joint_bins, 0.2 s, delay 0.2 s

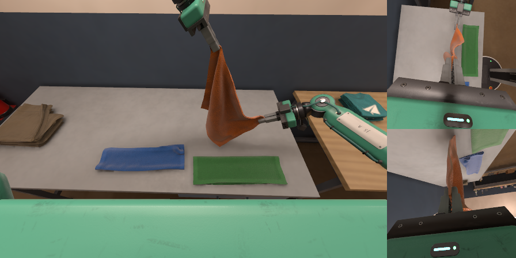R joints 28 67 -37 101 -58 61 107, 537 -303 1033, 13 83 -54, -99 15 0, 3. L joints 123 22 -106 92 137 -57 142, 568 -64 1336, -1 -57 -82, -99 11 -7, 3. Torso joints 757. Base. Head 0 54. Camera 128 -2 1538, 58 0 -81, 0 -100 0

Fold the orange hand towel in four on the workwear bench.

146 129 124 125 113 152 135 0 126 134 122 136 125 135 127 0 128 128 128 128 128 128
